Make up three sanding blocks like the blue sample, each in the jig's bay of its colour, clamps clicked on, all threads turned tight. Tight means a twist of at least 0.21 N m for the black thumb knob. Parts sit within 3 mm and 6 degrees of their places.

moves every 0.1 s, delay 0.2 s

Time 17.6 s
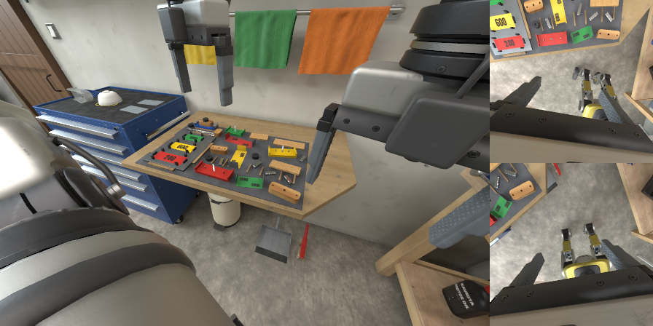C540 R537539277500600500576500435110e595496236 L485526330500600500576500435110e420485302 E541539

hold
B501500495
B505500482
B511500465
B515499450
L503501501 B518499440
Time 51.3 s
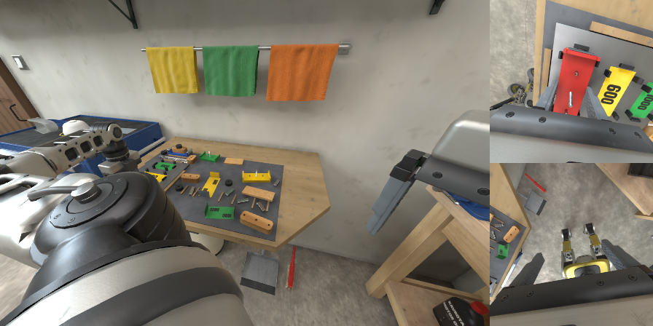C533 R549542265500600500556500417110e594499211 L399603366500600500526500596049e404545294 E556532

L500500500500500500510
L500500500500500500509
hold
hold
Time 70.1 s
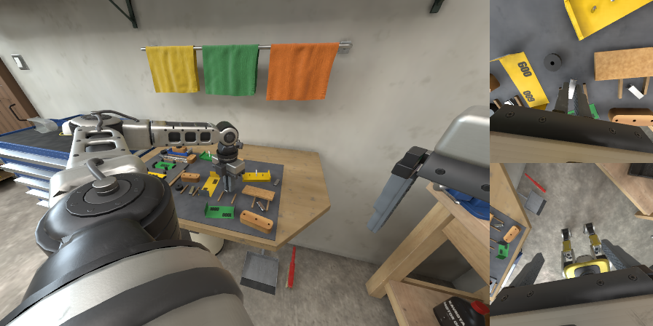C533 R549541265500600500556500417110e594498211 L488600364500600500577500436011e425536329 E556532

L452486502500494500500
L449489503500494501500
L449490504500494501500
L449491503499494500500e484502474
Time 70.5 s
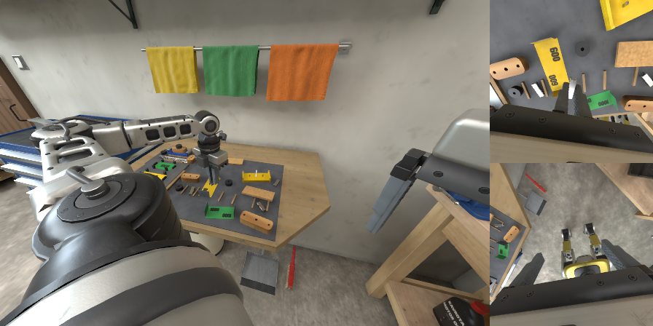C533 R549542266500600500556500417110e594499211 L471594365500600500582500442011e414538317 E556532

L449492503500494500500e485504473
L449493504500494500500
L448495503500494501500
L448496503500494501500
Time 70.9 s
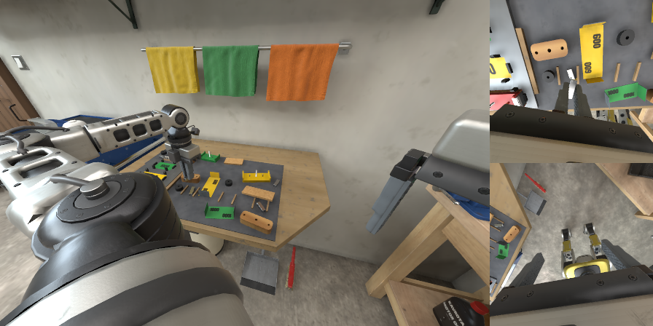C533 R549542265500600500556500417110e594499211 L451590366500600500586500449011e408539308 E556532

L448496503500494500500
L449496504500494500500e496502489
L449497504500494501500
L448499503500494501500
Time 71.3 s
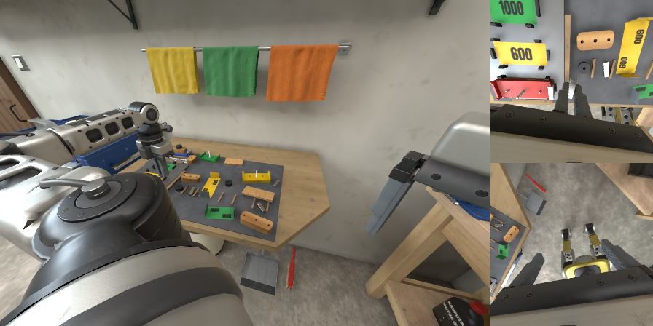C533 R549542266500600500556500417110e594499211 L425588368500600499591499458011e404538299 E556532

L448500503501494500500
L449502504501494500500
L451504504500495501500
L456507503500495501500
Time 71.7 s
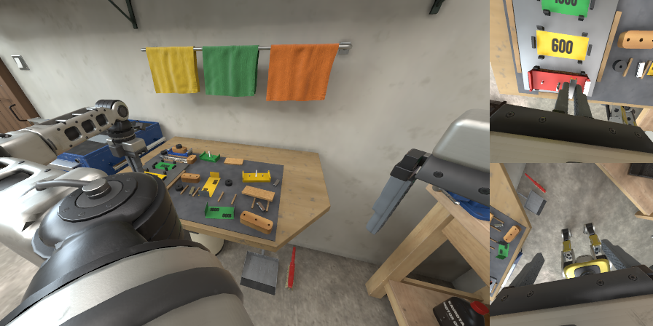C533 R549542265500600500556500417110e594499211 L406587369501600500594499465011e404538297 E556532

L466509502500496501500
L479511502500498501500
L490510502500499501500
L496507501
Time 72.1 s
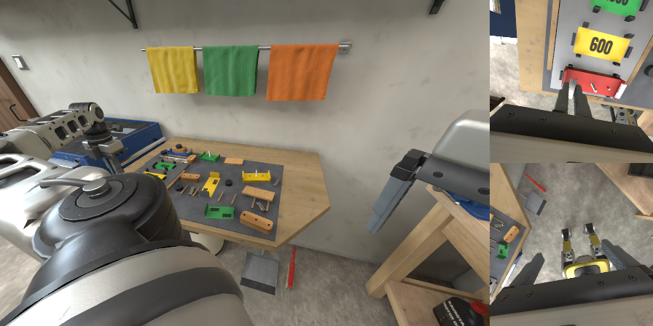C533 R549542265500600500556500417110e594499211 L387590370501600500596499472011e405538301 E556532

L499504500
L501502500
hold
hold
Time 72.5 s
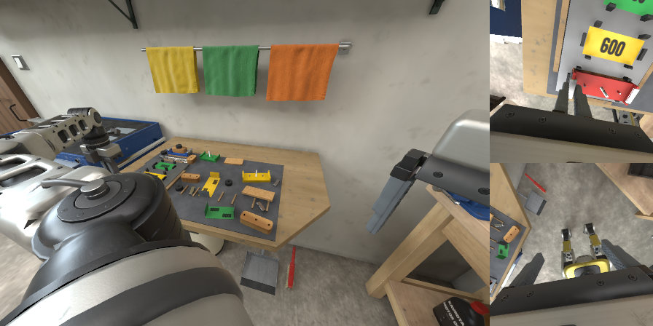C533 R549542265500600500556500417110e594499211 L384593371500600500596500473011e406539302 E556532

L500500500
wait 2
L500504500
L499507499501499500500
L499508499
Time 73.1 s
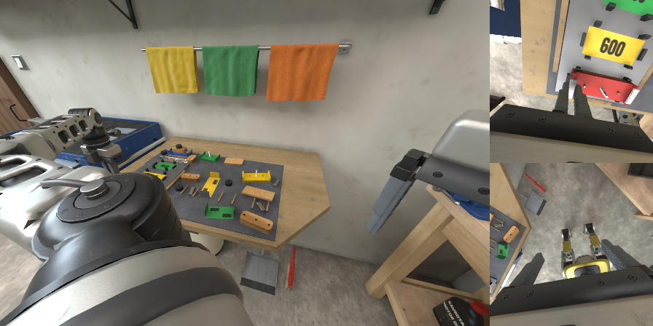C533 R549542266500600500556500417110e594499211 L384594371500600500596500473011e406539302 E556532

L499508499
L500508500
L500507500
L500505500
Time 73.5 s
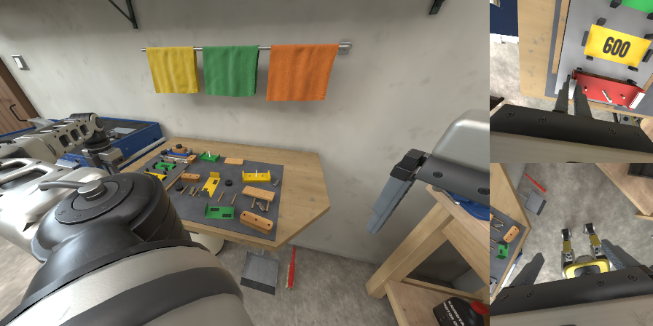C533 R549542265500600500556500417110e594499211 L384598370500600500597500474011e405541301 E556532

L500504500
L500505500
L500505500
hold
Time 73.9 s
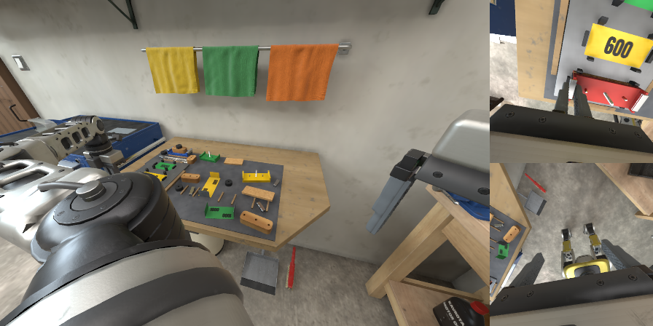C533 R549542266500600500556500417110e594499211 L384599370500600501597501474011e405541301 E556532

hold
L500501501
L500498501
L500497501
L500497500
L500497499
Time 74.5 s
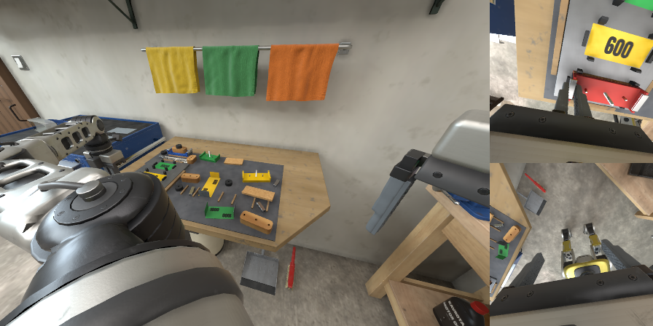C533 R549542265500600500556500417110e594499211 L384599370500600500597500474011e406541301 E556532

hold
hold
hold
hold
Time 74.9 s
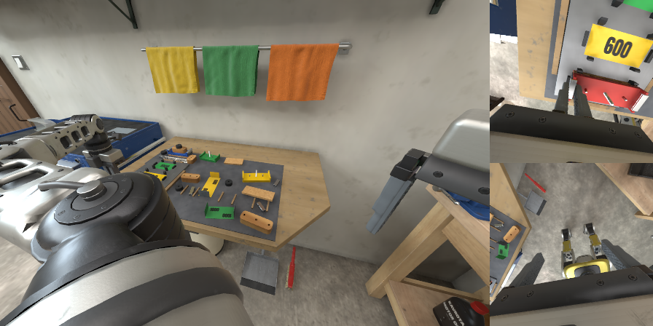C533 R549542265500600500556500417110e594499211 L384598370499600501597501474011e405541301 E556532

L500501500
L500502500
hold
L500501500
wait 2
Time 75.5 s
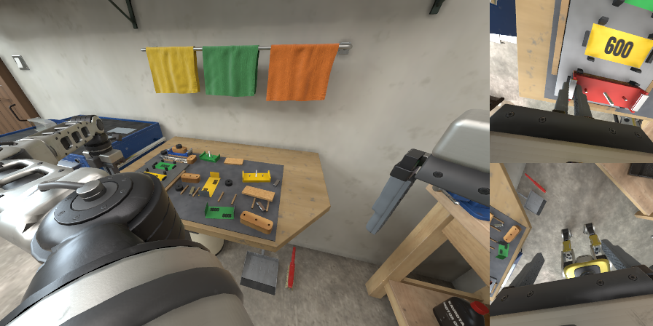C533 R549542265500600500556500417110e594499211 L384599370499600501597501474011e406541301 E556532

hold
L501500500500500500510
hold
hold
hold
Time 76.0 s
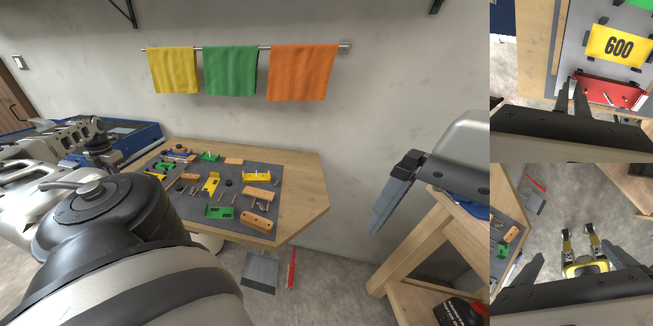C533 R549542265500600500556500417110e594499211 L384599370500600500597500474021e406541301 E556532

L499495500
L500488500
L505482498500502500500
L514479495500506500500
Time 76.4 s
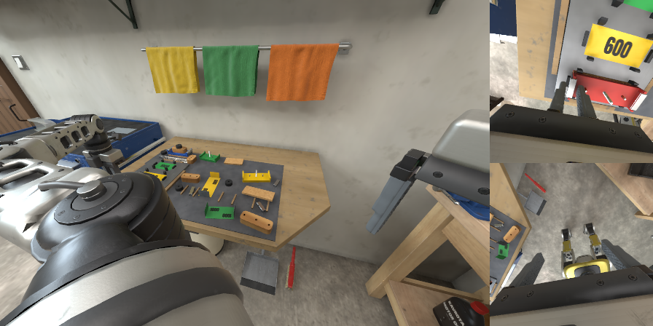C533 R549542265500600500556500417110e594499211 L384597370500600500597500474021e406541301 E556532

L526480492500510500500
L538485488500515500500
L544489486499518500500
L547493485499519499500e496501484
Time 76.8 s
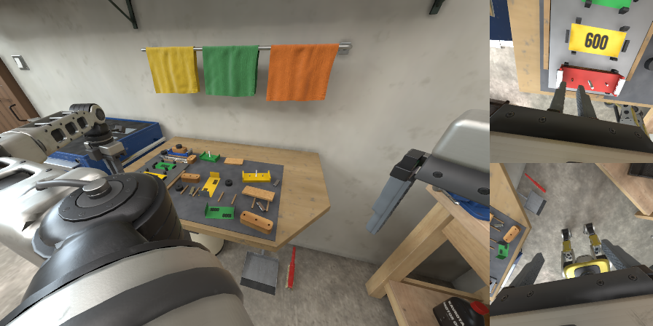C533 R549542265500600500556500417110e594499211 L392589368500600501593501463021e404538297 E556532

L547495485500519499500e497503487
L547497485500518499500e498503491
L548498485499518499500e499503495
L548499485499519500500
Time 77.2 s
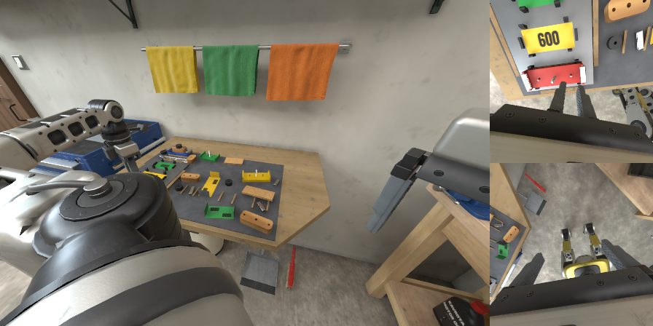C533 R549541266500600500556500417110e594499211 L412586361499600501579501439021e402537290 E556532

L547500486500519500500
L547501485500519499500
L547501485499519499500
L547501485499518499500e503503513
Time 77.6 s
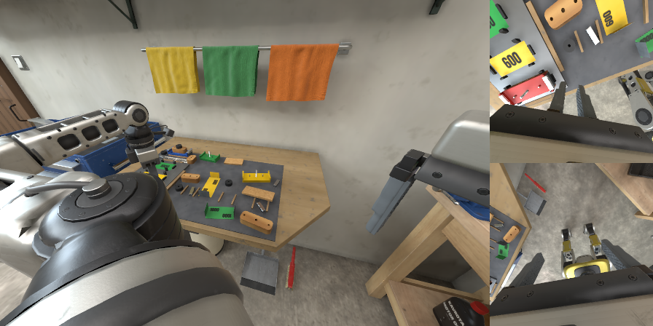C533 R549542266500600500556500417110e594499211 L433586355499600501559501419021e402538289 E556532

L547502486500518499500e504504516
L546503486500519500500e507502522
L546503485500519500500
L547503485500518499500
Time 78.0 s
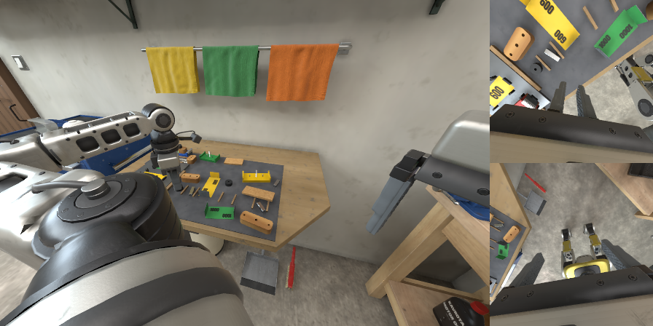C533 R549542265500600500556500417110e594499211 L453586348500600500534500406021e403538295 E556532

L547503485499518499500
L546504485499519500500
L547505485500519500500e523500538
L547506485500518500500e527502540
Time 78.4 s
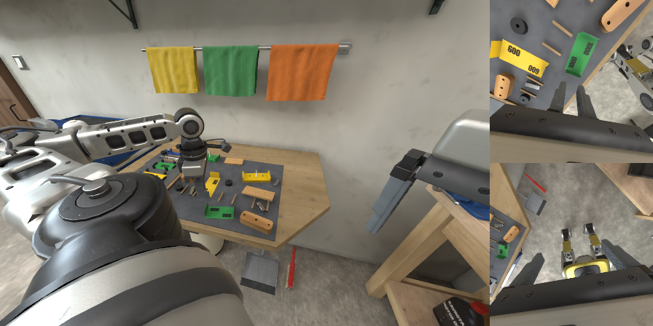C533 R549542265500600500556500417110e594499211 L474588341500600500506500400021e408537307 E556532

L546506486500518500500
L546507486500519499500
L545508486500518499500
L542509486499516500500
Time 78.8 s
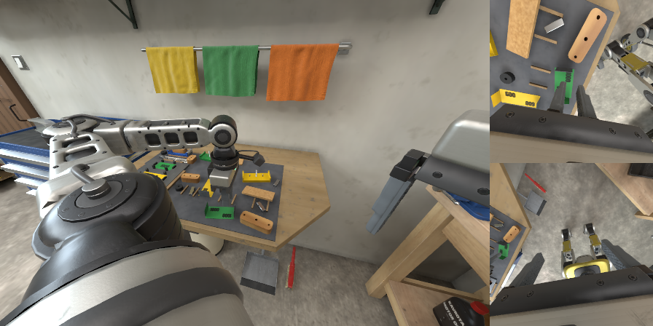C533 R549542265500600500556500417110e594499211 L497591334500600500474500403021e425537329 E556532

L535510489499513500500
L523510493500509499500
L512508496500505499500
L504506499
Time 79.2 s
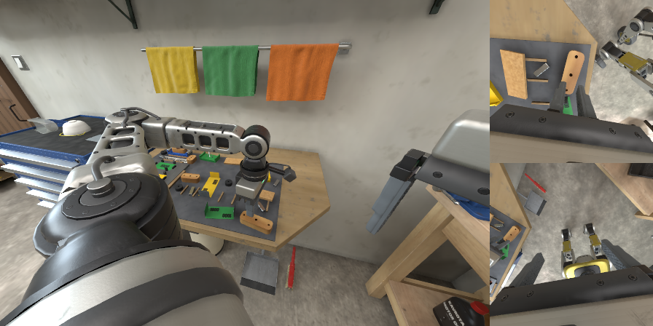C533 R549542265500600500556500417110e594499211 L511595329500600500456500410021e440536340 E556532

L501503500500501500500
L500501500
L500501500
hold
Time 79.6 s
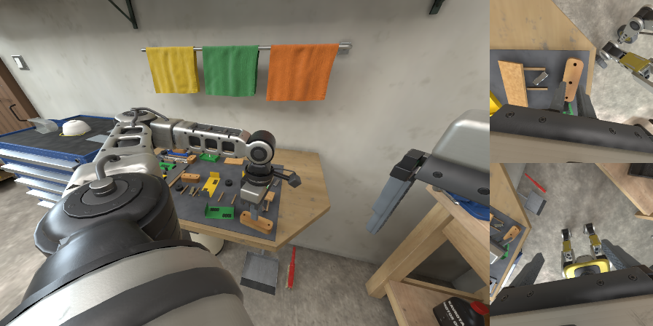C533 R549542265500600500556500417110e594499211 L513597329500600500454499411021e442537341 E556532

hold
hold
L500500500500500500525
hold
hold
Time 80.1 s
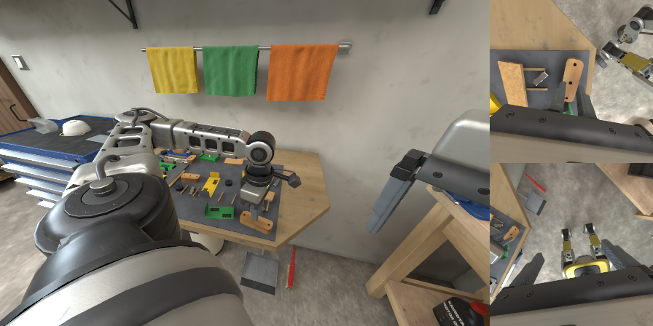C533 R549542265500600500556500417110e594499211 L513597329500600500454500411026e442537341 E556532

hold
L500502500
L500507501
L500513501501499500500
L499516501
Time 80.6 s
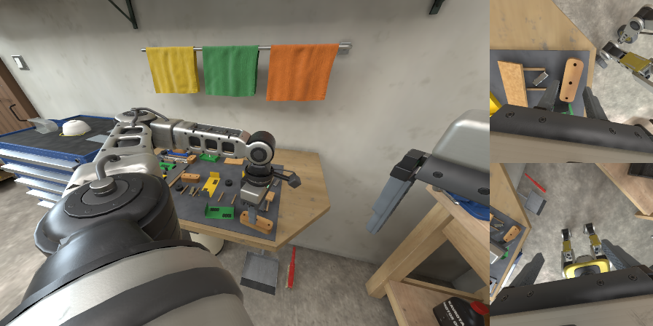C533 R549542265500600500556500417110e594499211 L513597329500600500454500411046e442537341 E556532

L500515500500500500500
L500512500
L500508501
L500505500
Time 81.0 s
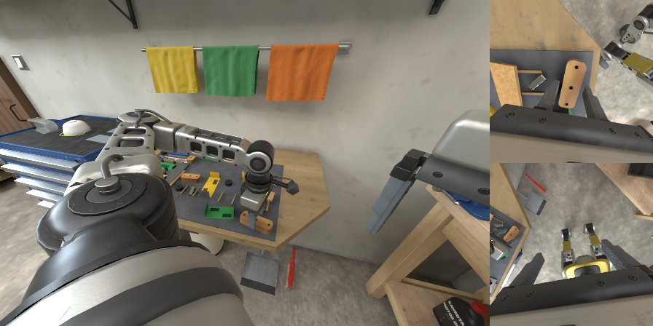C533 R549542265500600500556500417110e594499211 L513604329500600500454500411046e443538341 E556532

L500503500
hold
hold
hold
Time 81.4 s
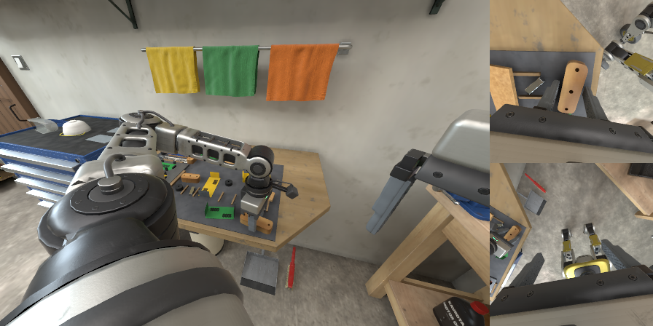C533 R549542265500600500556500417110e594499211 L513606329500600500454500411046e443538341 E556532

L500500500500500500460
L500500500500500500460
L500500500500500500466
hold
L500492500
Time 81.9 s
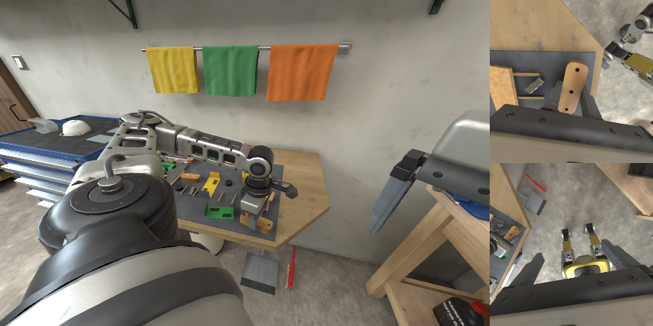C533 R549542265500600500556500417110e594499211 L513606329500600500454500411033e443538341 E556532

L500478500
L495471501
L486475504500499500500
L474480508
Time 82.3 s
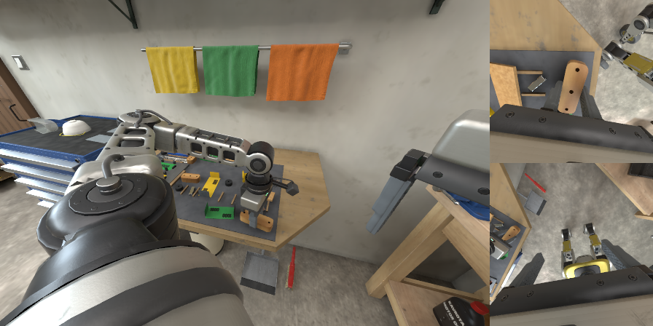C533 R549542265500600500556500417110e594499211 L513602329500600500454500411033e442537341 E556532

L462484512500498500500
L454487515500497500500e456501466
L452488516500497500500e458503461
L452490516e464505459
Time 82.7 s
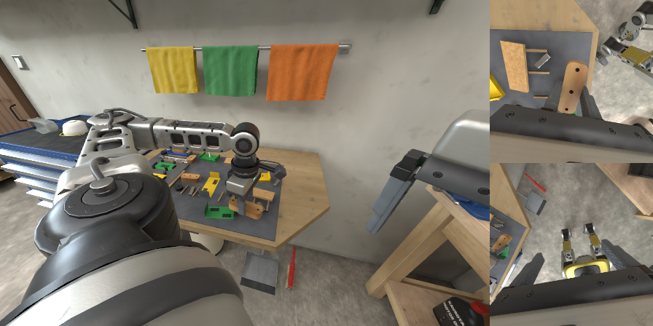C533 R549542266500600500556500417110e594499211 L499592334500600500457500410033e424536329 E556532

L451492516500498501500e470505460
L451493515500497501500
L452494516500497500500
L451495516500497500500
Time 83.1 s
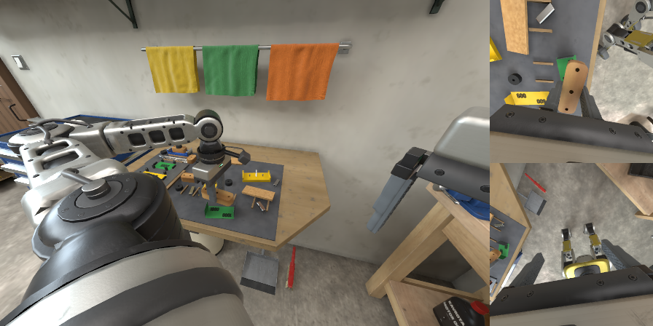C533 R549541265500600500556500417110e594499211 L481588340500600500459500409033e413538315 E556532

L451495516e487502469
L451495516500498501500e491503475
L451495516500497501500e492502477
L451496516501497500500e495499482
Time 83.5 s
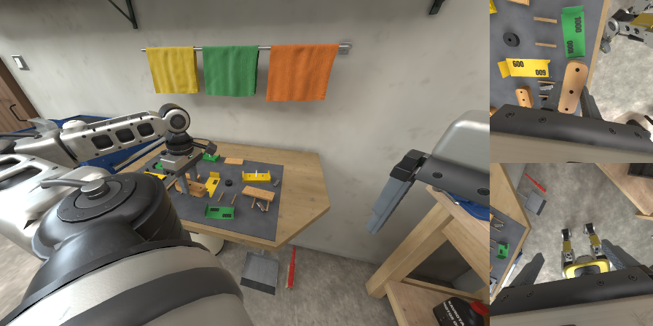C533 R549542266500600500556500417110e594499211 L459585347501600500463500407033e405538300 E556532

L452497516501497500500e496500485
L452497516e498500491
L451499516500498501500
L451500516500497501500
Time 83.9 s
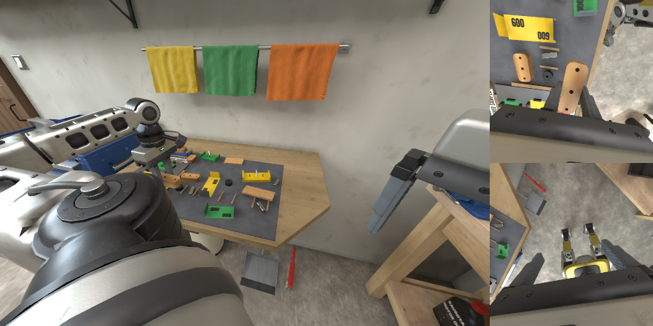C533 R549542266500600500556500417110e594499211 L435584355501600500467500405033e402539291 E556532

L451500517500497500500
L454501516500498500500
L458503514501498501500
L467506512501498501500
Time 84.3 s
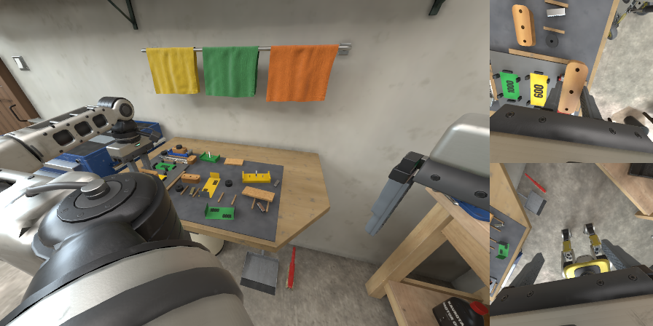C533 R549542266500600500556500417110e595499211 L414584362501600499471500404033e402538292 E556532

L478507508
L489507505
L496505502
L499503500
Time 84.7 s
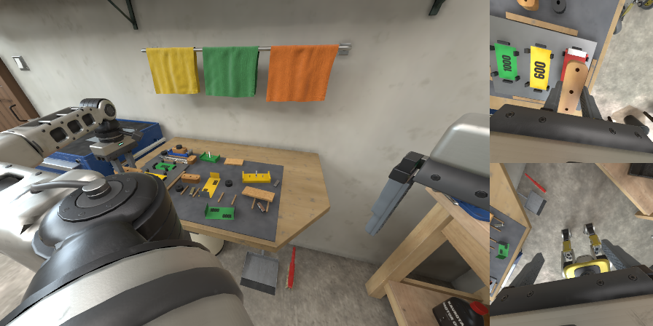C533 R549542265500600500556500417110e595499211 L401587366501600500473500404033e403538294 E556532

L500502500
hold
hold
hold
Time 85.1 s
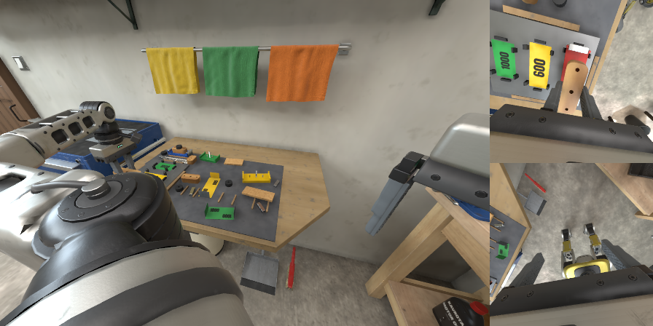C533 R549542265500600500556500417110e594499211 L400588366500600500473500404033e403538294 E556532

hold
L500501500500499500500
L500503500500499501500e500504500
L499505500
L500505500
L500506500
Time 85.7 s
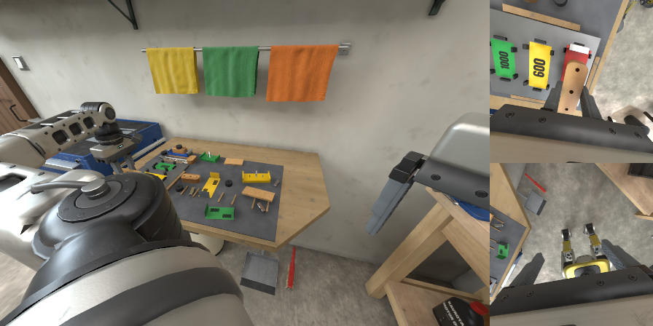C533 R549542265500600500556500417110e594499211 L400588366500600500474500404033e403539294 E556532

L500506500
L500506500
L500505500
L500505500
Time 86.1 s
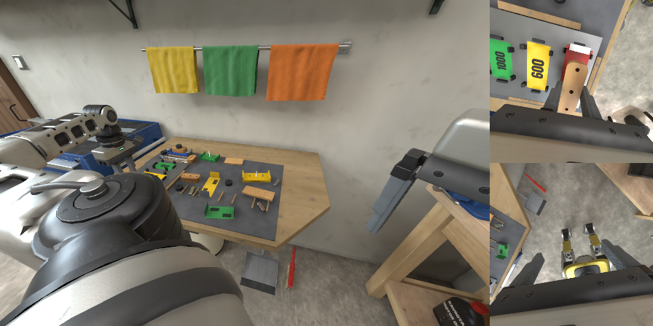C533 R549541265500600500556500417110e594499211 L400591366500600500474500403033e403539294 E556532

L500506500
L500506500
L500505500
L500505500
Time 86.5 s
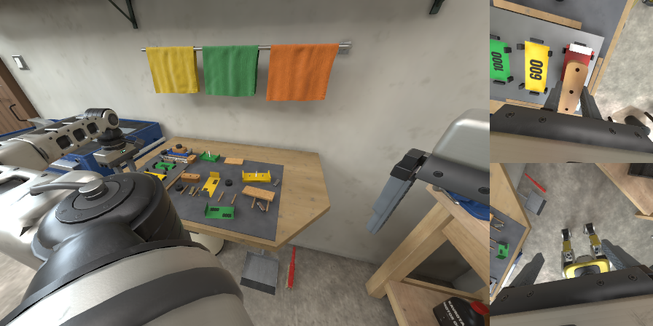C533 R549542265500600500556500417110e594499211 L400593366500600500474500403033e403540294 E556532

L500506500
L500506500
L500505500
L500505500
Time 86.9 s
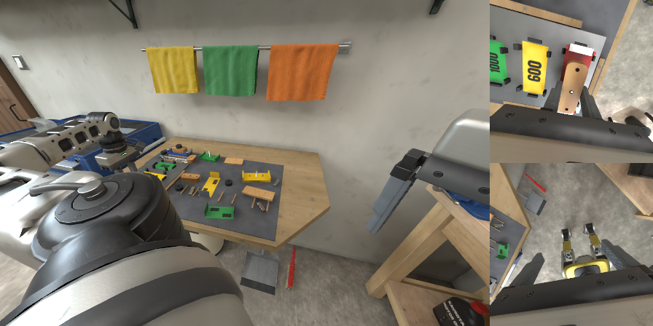C533 R549542265500600500556500417110e594499211 L400595366500600500474500403033e403541294 E556532

L500505500
L500505500
hold
hold
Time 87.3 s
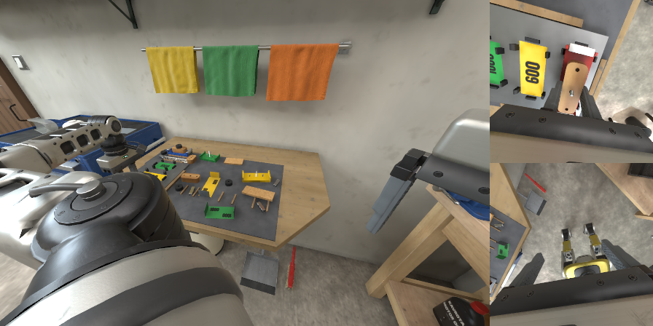C533 R549541265500600500556500417110e594499211 L400598366500600500474500403033e403542294 E556532

L500501500500500500511
hold
hold
L500495500
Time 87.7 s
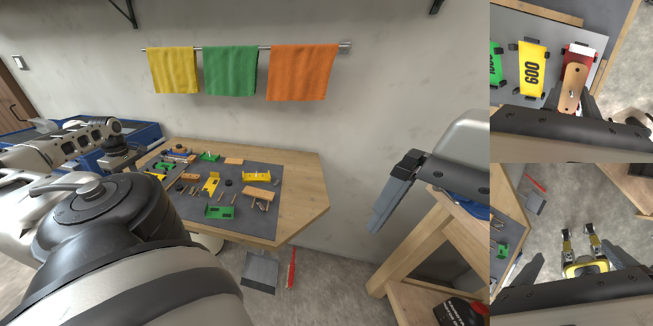C533 R549542265500600500556500417110e594499211 L400598366500600500474500403044e403542294 E556532

L500488500
L500481499
L500476499500499500500
L505478500500489500500
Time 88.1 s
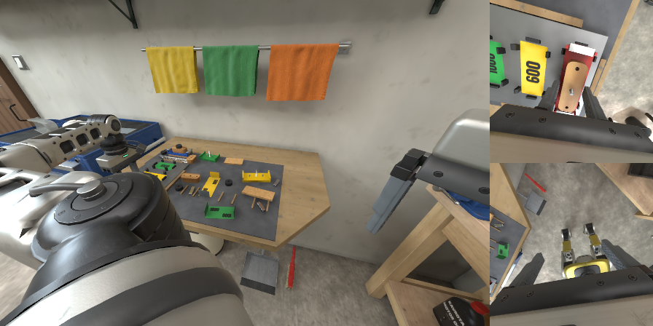C533 R549541265500600500556500417110e594499211 L400595366499600500474500403044e403540294 E556532

L511484502500477500500
L516491502500468500500e501501504
L519496502500461500500e501503503
L521499502500457500500e501502504
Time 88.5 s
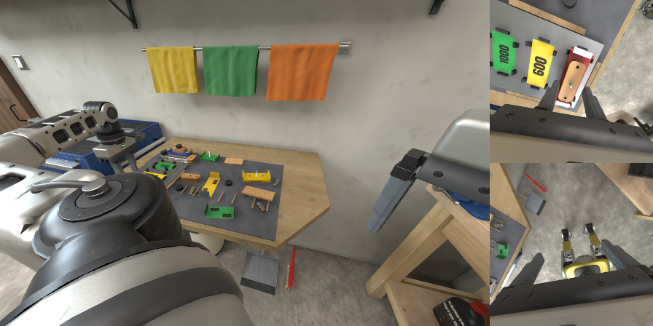C533 R549541266500600500556500417110e594499211 L403587366499600500491500400044e403538294 E556532

L522500502499457500500e502502506
L521501502500457500500e502504506
L521502502500456500500
L520503502500456499500
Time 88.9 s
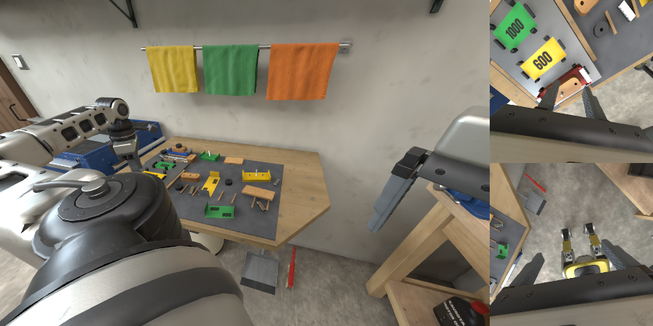C533 R549541266500600500556500417110e594498211 L413586367499600500556500417044e404539296 E556532

L521503502500457499500
L521504502500457500500e502504505
L521505502500456500500e503504508
L521506502500456500500e503505507
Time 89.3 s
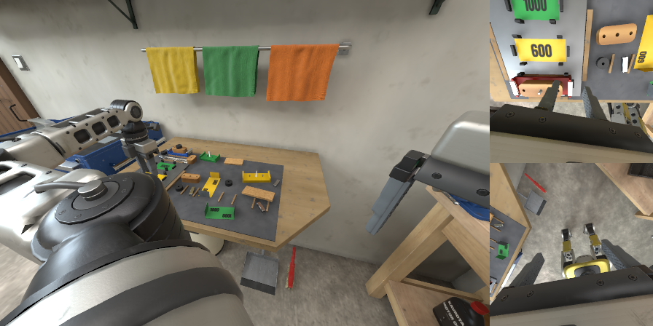C533 R549542266500600500556500417110e594499211 L420587368500600500592500461044e404540298 E556532

L521507502500457500500
L520507502500457500500
L520508502500457500500
L520510502501459500500e503506506
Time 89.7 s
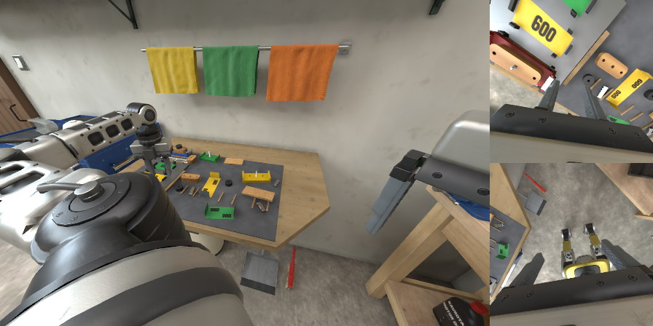C533 R549542266500600500556500417110e594499211 L431591369500600500595501532044e406542302 E556532

L518511502500462500500
L513511502500471500500
L509511501500481500500
L504509500500490500500
